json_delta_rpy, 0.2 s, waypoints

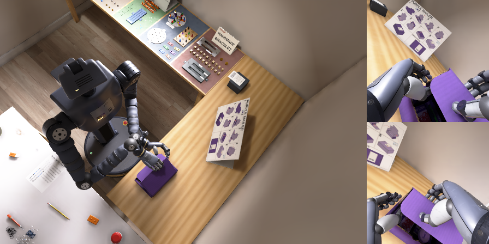R 471 41 180, 27 12 -95, 95 15 29, 40, tips 15 21 124, 21 77 125, 4 75 125, -12 72 122, -27 73 109. L 475 105 115, 93 -24 -28, -26 -97 0, 16, tips 17 -34 124, 21 -65 126, 4 -65 125, -12 -66 121, -27 -70 109. Base. Camera 677 -174 1683, -17 32 -93, 73 68 10

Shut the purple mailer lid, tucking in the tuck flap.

{"right": {"position": {"x": -0.2, "y": 0.0, "z": -0.6}, "rotation": {"roll": 0.0, "pitch": 0.1, "yaw": 0.0}, "thumb": {"thumb_x": 0.0, "thumb_y": -0.8, "thumb_z": -0.1}, "index": {"index_x": 0.0, "index_y": -1.5, "index_z": -0.2}, "middle": {"middle_x": 0.0, "middle_y": 0.1, "middle_z": 0.1}, "ring": {"ring_x": 0.0, "ring_y": 0.1, "ring_z": -0.1}, "little": {"little_x": -0.1, "little_y": -0.2, "little_z": 0.0}}, "left": {"position": {"x": -3.6, "y": 1.9, "z": 0.3}, "grip": 0.25, "thumb": {"thumb_x": -1.0, "thumb_y": 7.0, "thumb_z": 0.7}, "index": {"index_x": 0.0, "index_y": -1.9, "index_z": -0.4}, "middle": {"middle_x": 0.0, "middle_y": -1.7, "middle_z": 0.0}, "ring": {"ring_x": 0.0, "ring_y": -1.5, "ring_z": 0.5}, "little": {"little_x": -0.5, "little_y": -0.8, "little_z": 0.1}}}
